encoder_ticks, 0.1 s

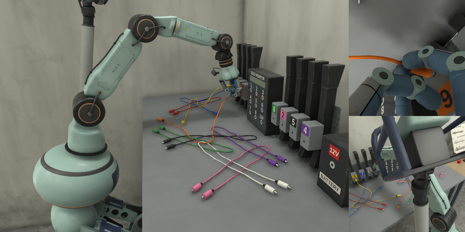R joints -13 24 75 -6 58 14, 590 123 94, 22 0 -97, 97 2 22, 14, tips 0 28 102, 8 -2 134, -8 -2 134. Torso joints 140. Base. Camera 197 -1059 447, 9 94 -33, 99 -12 -6
1897,2316,2901,1976,2704,2211,14,0,28,102,8,-2,134,-8,-2,134,140,0,0,2048

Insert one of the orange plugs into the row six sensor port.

1898,2325,2885,1976,2710,2209,16,0,28,102,-8,-4,124,11,-4,121,140,0,0,2048
